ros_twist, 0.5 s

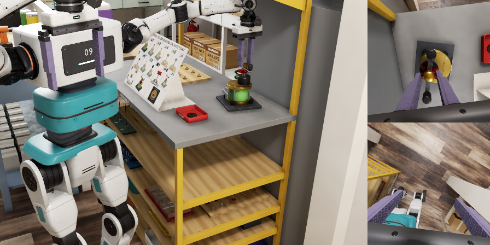R 385 -215 390, 0 0 -100, 0 -100 0, 128. L 263 731 192, 0 0 -100, -32 -95 0, 36. Base. Camera 1231 -768 727, -60 68 -43, 75 67 1

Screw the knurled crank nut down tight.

right_twist: {linear: {x: 0.000, y: 0.000, z: 0.000}, angular: {x: 0.00, y: 0.00, z: 0.00}}
right_gripper: {position: 0.128}
left_twist: {linear: {x: -0.001, y: 0.000, z: 0.000}, angular: {x: 0.00, y: 0.00, z: -0.03}}
left_gripper: {position: 0.000}
cmd_vel: {linear: {x: 0.000, y: 0.000}, angular: {z: 0.000}}
